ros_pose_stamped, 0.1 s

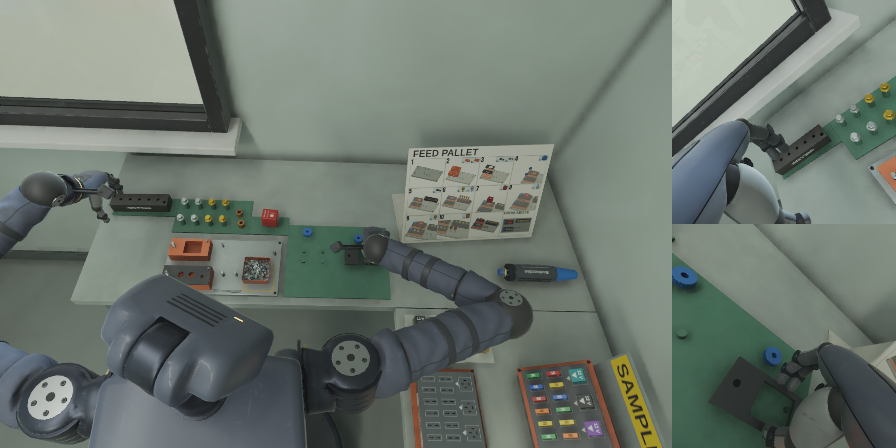R 468 -356 36, -4 -6 -100, 99 -15 -3, 43, tips 15 18 124, 24 77 125, 6 77 125, -9 41 62, -21 39 56. L 560 300 227, 1 1 -100, -99 12 -1, 69, tips 15 -5 124, 23 -88 126, 6 -89 126, -10 -40 66, -21 -39 60. Camera -82 -153 1062, 54 -10 -84, -11 -99 5
right_pose: {position: {x: 0.4679, y: -0.3561, z: 0.0360}, orientation: {x: 0.758, y: 0.651, z: -0.033, w: 0.009}}
right_gripper: {position: 0.0435}
right_thumb: {thumb_x: 0.0150, thumb_y: 0.0181, thumb_z: 0.1239}
right_index: {index_x: 0.0239, index_y: 0.0765, index_z: 0.1249}
right_middle: {middle_x: 0.0064, middle_y: 0.0767, middle_z: 0.1245}
right_ring: {ring_x: -0.0095, ring_y: 0.0406, ring_z: 0.0619}
right_little: {little_x: -0.0205, little_y: 0.0390, little_z: 0.0561}
left_pose: {position: {x: 0.5605, y: 0.2998, z: 0.2268}, orientation: {x: -0.664, y: 0.748, z: -0.002, w: 0.006}}
left_gripper: {position: 0.0686}
left_thumb: {thumb_x: 0.0149, thumb_y: -0.0049, thumb_z: 0.1243}
left_index: {index_x: 0.0235, index_y: -0.0882, index_z: 0.1257}
left_middle: {middle_x: 0.0062, middle_y: -0.0888, middle_z: 0.1258}
left_ring: {ring_x: -0.0099, ring_y: -0.0399, ring_z: 0.0659}
left_little: {little_x: -0.0215, little_y: -0.0387, little_z: 0.0600}

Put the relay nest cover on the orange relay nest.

right_pose: {position: {x: 0.4691, y: -0.3414, z: 0.0722}, orientation: {x: 0.758, y: 0.651, z: -0.030, w: 0.010}}
right_gripper: {position: 0.0286}
right_thumb: {thumb_x: 0.0160, thumb_y: 0.0316, thumb_z: 0.1219}
right_index: {index_x: 0.0228, index_y: 0.0693, index_z: 0.1244}
right_middle: {middle_x: 0.0063, middle_y: 0.0695, middle_z: 0.1238}
right_ring: {ring_x: -0.0100, ring_y: 0.0406, ring_z: 0.0591}
right_little: {little_x: -0.0203, little_y: 0.0394, little_z: 0.0546}
left_pose: {position: {x: 0.5602, y: 0.3000, z: 0.2271}, orientation: {x: -0.664, y: 0.748, z: -0.002, w: 0.007}}
left_gripper: {position: 0.0689}
left_thumb: {thumb_x: 0.0150, thumb_y: -0.0043, thumb_z: 0.1243}
left_index: {index_x: 0.0234, index_y: -0.0890, index_z: 0.1256}
left_middle: {middle_x: 0.0062, middle_y: -0.0890, middle_z: 0.1258}
left_ring: {ring_x: -0.0099, ring_y: -0.0398, ring_z: 0.0658}
left_little: {little_x: -0.0213, little_y: -0.0386, little_z: 0.0601}
